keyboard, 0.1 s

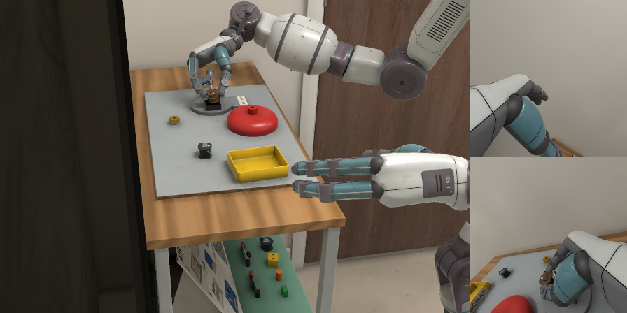R -56 623 1382, 14 57 -81, -98 -2 -18, 11, tips 21 36 152, 23 80 154, 9 55 85. L 148 441 725, -63 33 70, 77 16 61, 119, tips 21 13 152, 30 -130 154, 6 -130 154. Base. Camera 684, 0 51 86, 100 0 0

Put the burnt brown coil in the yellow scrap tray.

R> r14 s1 x11 middle 0 0 -2
